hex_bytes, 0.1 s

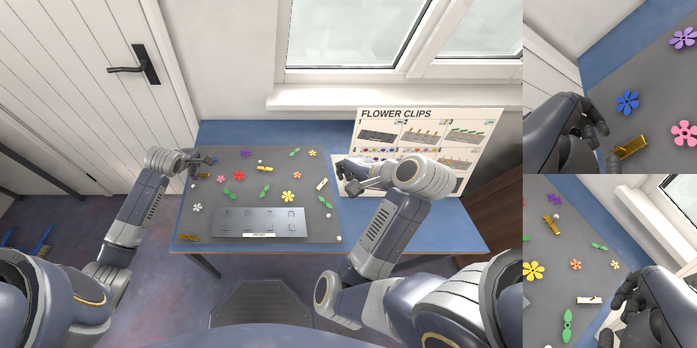R 235 507 300, 0 100 0, -26 0 97, 13, tips 17 27 106, 17 67 107, 6 44 74, -10 40 66, -22 39 60. L -230 614 424, 0 100 0, 3 0 -100, 13, tips 17 -27 107, 17 -67 108, 6 -43 75, -10 -40 66, -22 -39 60. Base. Head 0 56. Camera 653, 0 83 56, 100 0 0

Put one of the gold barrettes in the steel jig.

800800800800800800DD780080080080080080080080080080080080080080080080B7FF825800800800DD1800800800800800800800800800800800800800800800800800800800800
